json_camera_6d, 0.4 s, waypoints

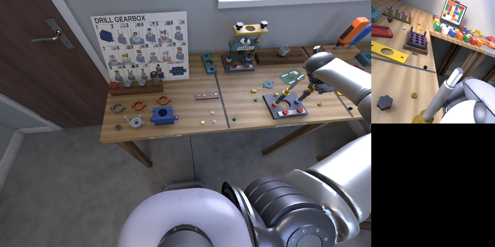R 551 -154 623, 16 8 98, 92 36 -18, 7, tips 13 25 105, 13 52 106, 5 37 54, -8 36 48. Base. Head -6 63. Camera 615, 0 -45 -89
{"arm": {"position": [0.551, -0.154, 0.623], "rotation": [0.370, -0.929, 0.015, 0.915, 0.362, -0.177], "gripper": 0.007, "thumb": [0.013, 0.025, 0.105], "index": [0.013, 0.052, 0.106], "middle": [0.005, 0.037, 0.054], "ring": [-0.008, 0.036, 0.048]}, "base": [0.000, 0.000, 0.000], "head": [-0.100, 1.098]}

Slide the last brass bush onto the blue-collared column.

{"arm": {"position": [0.551, -0.153, 0.623], "rotation": [0.370, -0.929, 0.016, 0.915, 0.362, -0.177], "gripper": 0.010, "thumb": [0.013, 0.022, 0.105], "index": [0.013, 0.054, 0.106], "middle": [0.005, 0.037, 0.054], "ring": [-0.008, 0.035, 0.049]}, "base": [0.000, 0.000, 0.000], "head": [-0.099, 1.096]}
